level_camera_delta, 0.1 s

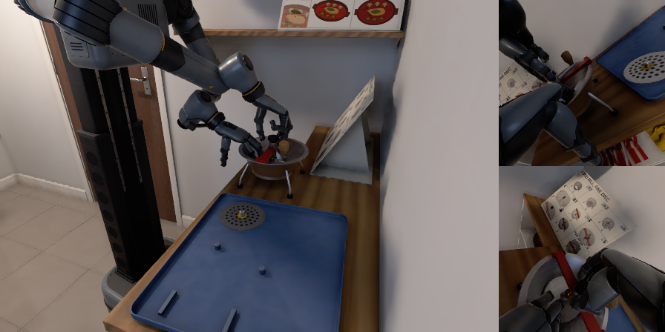R 63 316 822, -2 100 0, 98 2 20, 36, tips 17 20 124, 26 73 124, 6 73 125, -13 40 67. L -30 410 832, 16 99 -6, -95 17 27, 96, tips 17 13 122, 29 -106 123, 6 -107 124, -18 -107 121. Base. Camera 467, 0 45 89, 100 1 0

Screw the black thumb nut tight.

R502501498501466501499t500500500i500500500m500500500r500500500 L500507502501500504500t500500500i500500500m500505502 B500500500
